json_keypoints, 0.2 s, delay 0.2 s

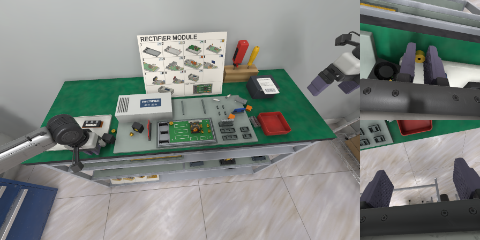R 506 -495 282, 0 0 -100, 0 -100 0, 94. L 475 331 33, 0 0 -100, 0 100 0, 17. Camera 230 -6 586, 55 -5 -84, -9 -100 0
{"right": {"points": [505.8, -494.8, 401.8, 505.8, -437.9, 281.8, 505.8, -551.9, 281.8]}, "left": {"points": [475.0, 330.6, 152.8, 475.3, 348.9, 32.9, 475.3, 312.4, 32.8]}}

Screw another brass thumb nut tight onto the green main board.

{"right": {"points": [506.1, -494.5, 401.9, 506.1, -437.5, 281.9, 506.1, -551.5, 281.9]}, "left": {"points": [477.2, 296.6, 218.2, 477.9, 306.8, 98.2, 477.5, 286.5, 98.2]}}
